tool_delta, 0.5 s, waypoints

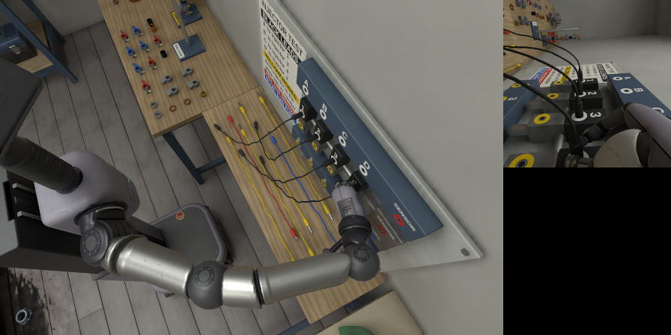R 177 691 222, 40 72 56, -43 -40 81, 5, tips 13 28 104, 14 53 106, 6 37 53, -8 37 47. Base. Camera 1819, -8 92 38, 100 8 0

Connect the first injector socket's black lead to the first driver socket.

R548542462497514519504t500497500i499502500m500499506r500499503 B500500500
